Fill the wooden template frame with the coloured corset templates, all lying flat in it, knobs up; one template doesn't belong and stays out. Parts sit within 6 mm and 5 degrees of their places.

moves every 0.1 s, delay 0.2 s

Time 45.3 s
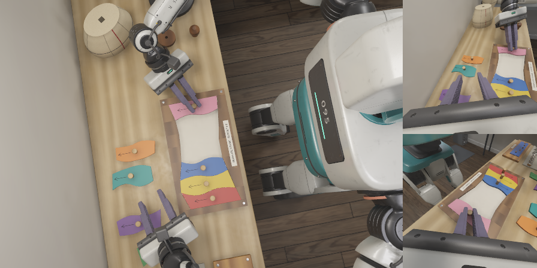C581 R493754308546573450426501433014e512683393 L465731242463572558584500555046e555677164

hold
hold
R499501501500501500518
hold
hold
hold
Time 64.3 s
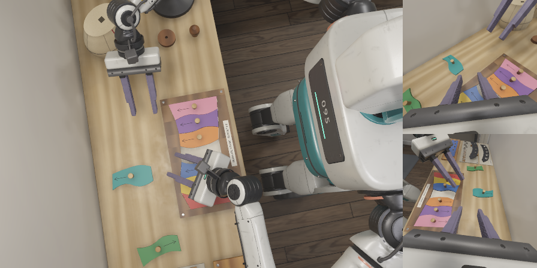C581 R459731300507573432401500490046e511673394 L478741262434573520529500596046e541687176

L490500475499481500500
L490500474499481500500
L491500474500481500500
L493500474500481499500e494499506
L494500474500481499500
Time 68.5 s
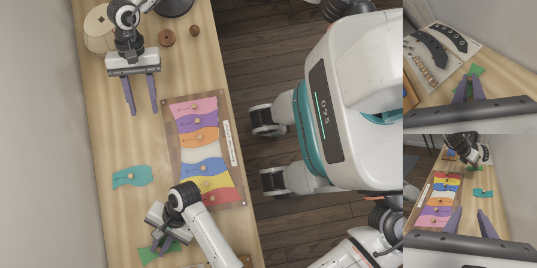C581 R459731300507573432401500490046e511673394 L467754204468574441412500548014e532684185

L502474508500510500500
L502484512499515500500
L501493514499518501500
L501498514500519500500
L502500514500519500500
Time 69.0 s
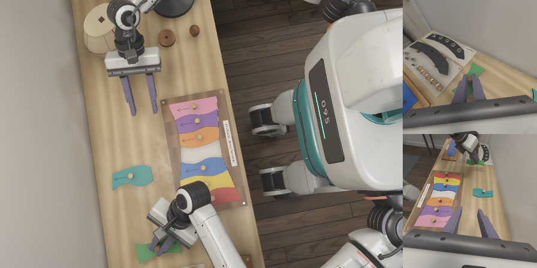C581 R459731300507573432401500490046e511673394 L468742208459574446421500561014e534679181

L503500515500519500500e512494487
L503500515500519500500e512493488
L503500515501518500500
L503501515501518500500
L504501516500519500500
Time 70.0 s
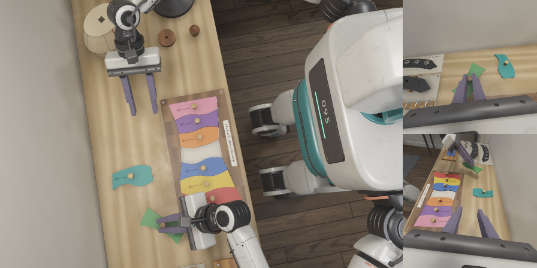C581 R459731300507573432401500490046e511673394 L471742225432573489484500599014e550676166

L505500515500518500500
L505499515500518500500
L506500516501519500500
L507500516501519500500
L506500516500519500500
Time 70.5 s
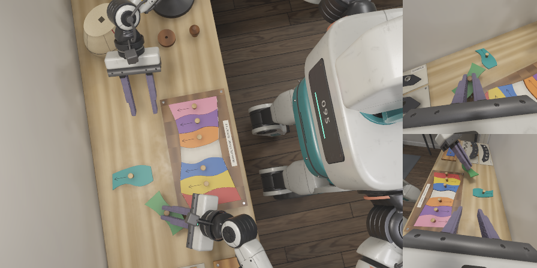C581 R459731300507573432401500490046e511673394 L474742234433573514519499598014e558673162

L506500516500519501500
Re500500501 L507500515501519500500e504490498
L508500515501519500500e501486500
L507500515500519500500e497486502
L508501515500519500500
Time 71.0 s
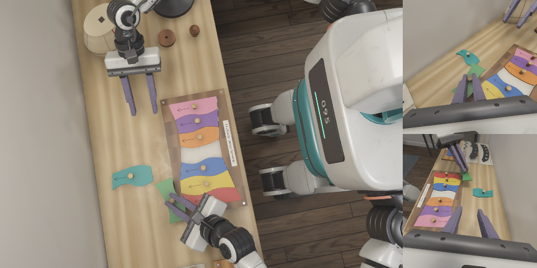C581 R459731300507573432401500490046e511673394 L477742242441572536550498587014e560671160

L508500515500519500500
L508499515500519500500
L508500514500519500500
L508500514500519500500
L509500515500519500500
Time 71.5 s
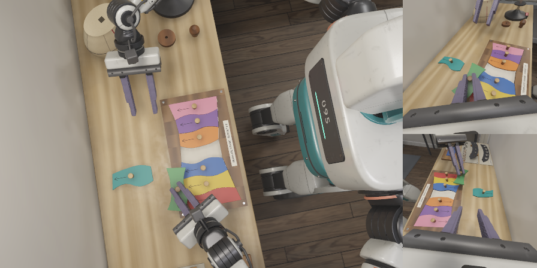C581 R459731300507573432401500490046e511673394 L481742250457572555577498564014e558664162

L510500515501519500500
L510500514501519500500
L509499514501520500500
L509499514500520500500
L509500513500519500500
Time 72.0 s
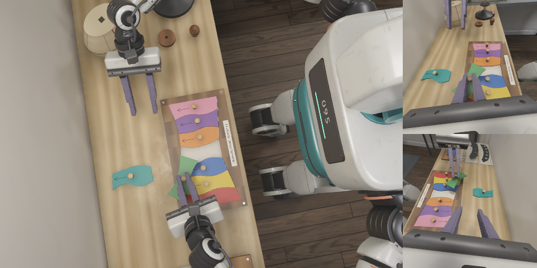C581 R459731299507573433401500490046e511673394 L487742258481571567595497530014e552672165

L509501512500518500500
L509500512501518500500
L509500512500519500500
L509500512500519500500
L509500512500519500500
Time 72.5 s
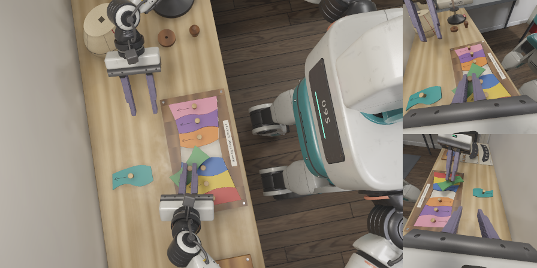C581 R459731299507573433401500490046e511673394 L491742264504571570600497498014e545676171

L509500511500519500500
L509500511500518500500e479500523
L509503510500518499500
L508506510500518499500
L507511509500517500500
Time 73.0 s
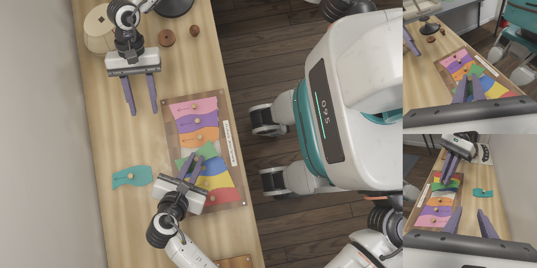C581 R459731299507574433401500490046e511673394 L496742271529571565593496462014e534678181

L507516507500514500500
L505516505500510500500
L502513503500506500500
L501510501
L500506500
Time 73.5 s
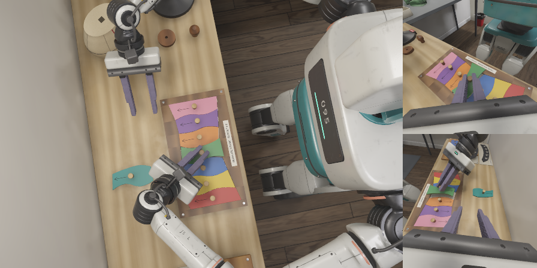C581 R459731300507573433401500490046e511673394 L500749275548570553577496437014e525683195

hold
hold
hold
L498500500
L497500500
L498501501
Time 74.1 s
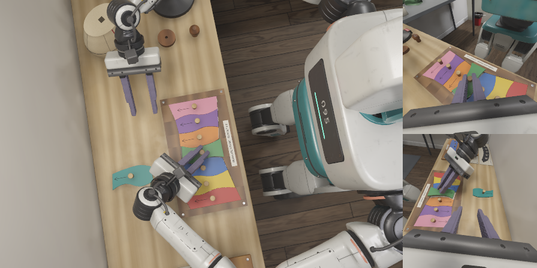C581 R459731300507573432401500490046e511673394 L500751275548570553577496436014e525684196

L499503500
L500504499
L499504499
hold
L499501500
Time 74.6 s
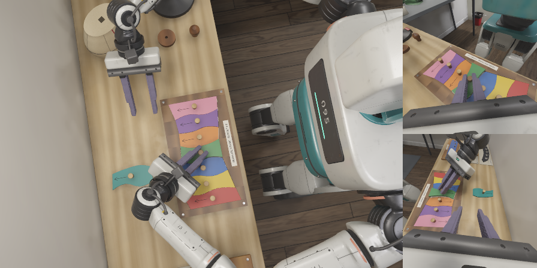C581 R459731300507573432401500490046e511673394 L499752275548570553577496436014e525685197

L499501500499501502500
L500503500499501504500
L500503500499500505500
L500503500500499504500
L500502500500500502500
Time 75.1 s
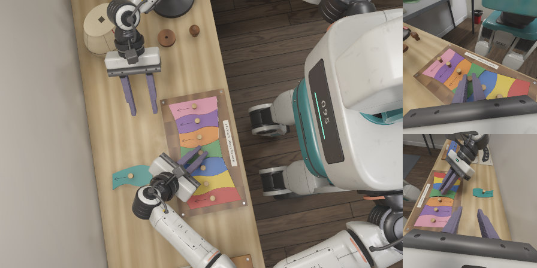C581 R459731300507573432401500490046e511673394 L499753275546572552576498436014e525684196

hold
hold
L500500500
L500500500500500501500
hold
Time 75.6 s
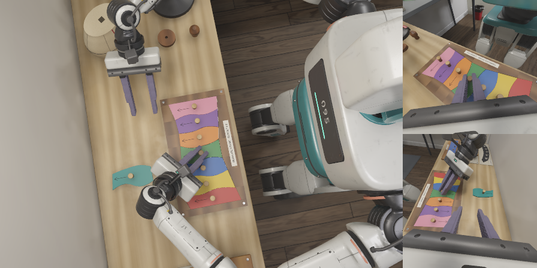C581 R459731300507573432401500490046e511673394 L499754275544574552577499436014e526684195

hold
L500500500500500500518
hold
hold
hold
L500499500
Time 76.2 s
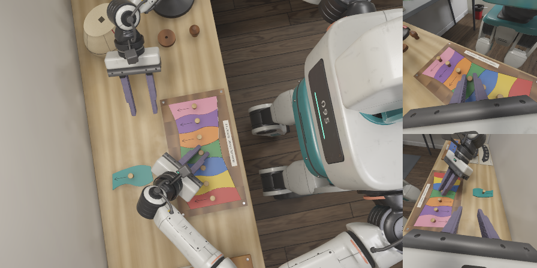C581 R459731300507573432401500490046e511673394 L499754275543574551577500436030e526684195

L500495500
L501487500
L504475498
L509464497500500500514e505477487
L514460495
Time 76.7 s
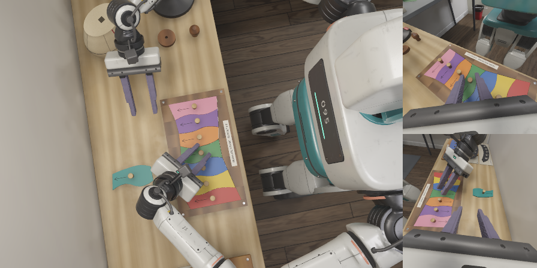C581 R459731300507573432401500490046e511673394 L500748275543574552577500436032e527681193

L519459492
L525459490
L528461489
L523471491
L515483493
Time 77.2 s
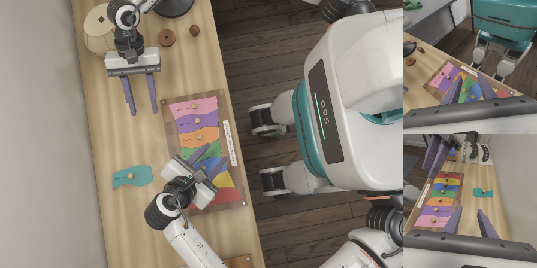C581 R459731299507573432401500490046e511673394 L511726271542574552577501436046e534669181

L508492497
hold
hold
hold
hold
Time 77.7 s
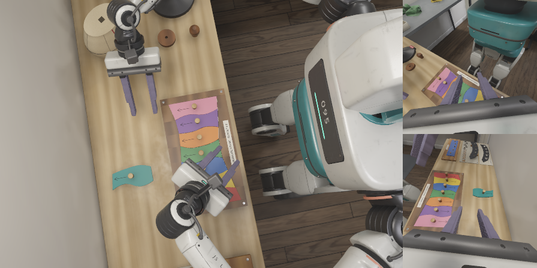C581 R459731300507573432401500490046e511673394 L515721269543574552577500436046e537667178

hold
hold
hold
hold
hold
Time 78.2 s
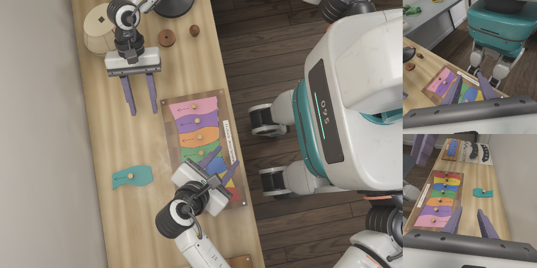C581 R459731300507573432401500490046e511673394 L515722269543574552577500436046e536667178

hold
hold
hold
hold
hold
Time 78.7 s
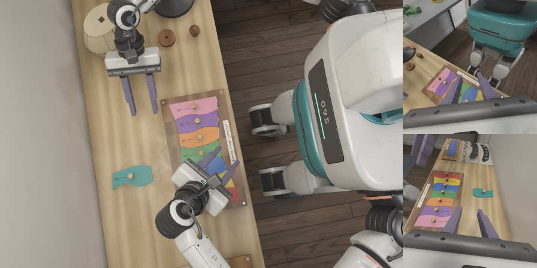C581 R459731300507573432401500490046e511673394 L515722269543574552577500436046e536667178

done
